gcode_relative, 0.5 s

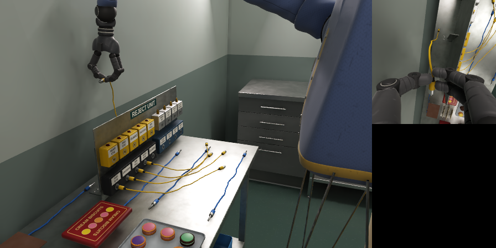R 940 -83 424, 11 2 -99, -99 -10 -11, 1, tips 0 -15 158, 15 5 160, -15 12 160. Base. Camera 150 938 689, 37 -86 -35, -92 -39 -2

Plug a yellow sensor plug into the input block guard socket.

G91 G1 X2.9 Y-71.8 Z81.6 A-0.3 B-6.2 C-0.4 S0.0
M100 (thumb) 0.0 -1.0 0.5
M100 (index) 0.0 1.0 0.5
M100 (base) 0.0 0.1 0.0
